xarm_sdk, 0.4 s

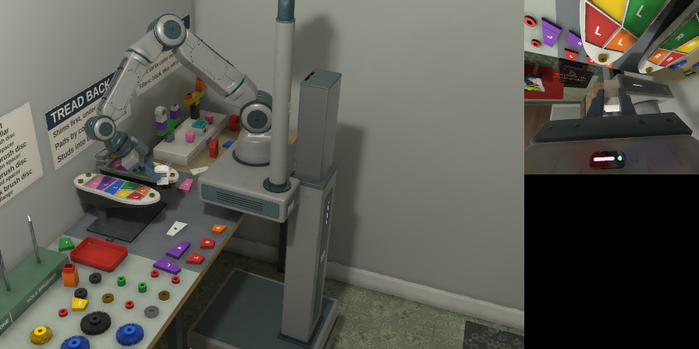R 257 315 242, -51 -41 -76, 55 -83 9, 26. Base. Camera -612 1588 1174, 32 -79 -52, -92 -39 3
arm.set_servo_cartesian([256.6, 314.8, 242.2, 173.4, 40.2, 29.0])
arm.set_gripper_position(204)
base.move(0.0, 0.0, 0.0)

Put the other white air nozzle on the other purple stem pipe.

arm.set_servo_cartesian([282.3, 219.3, 257.4, 174.9, 40.1, 10.9])
arm.set_gripper_position(0)
base.move(-0.2, 0.0, 0.0)
